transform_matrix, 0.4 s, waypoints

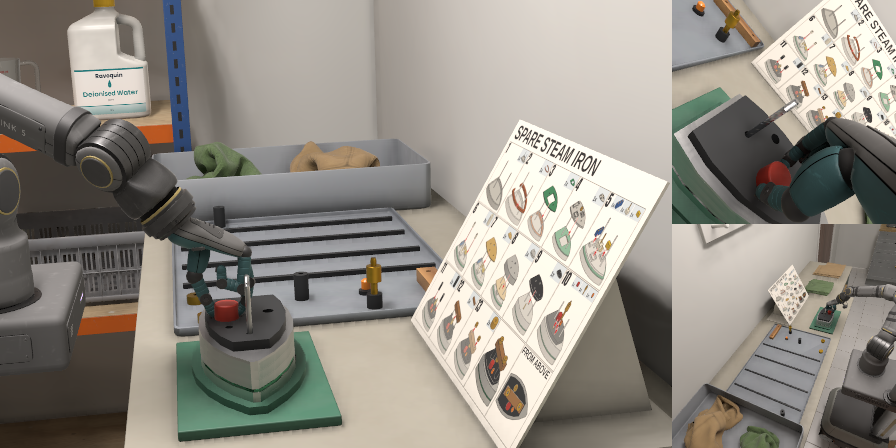R 384 -317 91, 3 -5 -100, 100 0 3, 10, tips 18 24 104, 13 55 105, 5 38 53. Base. Camera 355 -1471 467, 13 96 -24, 99 -15 -4
matrix: 0.000 1.000 0.026 0.384 0.999 0.001 -0.051 -0.317 -0.051 0.026 -0.998 0.091; gripper: 0.010; thumb: 0.018 0.024 0.104; index: 0.013 0.055 0.105; middle: 0.005 0.038 0.053
base: 0.000 0.000 0.000

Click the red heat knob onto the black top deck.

matrix: -0.001 1.000 0.021 0.385 0.999 0.002 -0.048 -0.317 -0.048 0.021 -0.999 0.077; gripper: 0.000; thumb: 0.020 0.064 0.080; index: 0.021 0.016 0.079; middle: 0.005 0.037 0.053
